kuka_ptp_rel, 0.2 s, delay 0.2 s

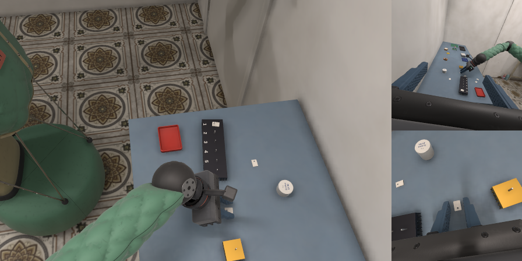R joints -26 103 19 125 -119 54 63, 698 -509 19, 61 -9 -79, -15 -99 0, 26. L joints 66 26 -36 92 120 -63 139, 829 -4 312, -6 -100 -7, -100 7 -3, 110. Torso joints 442. Camera 544 -732 778, 13 51 -85, 98 -17 5

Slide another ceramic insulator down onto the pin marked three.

R: PTP_REL {A1 -0.04, A2 -0.07, A3 -0.05, A4 -0.03, A5 -0.09, A6 -0.05, A7 -0.02}
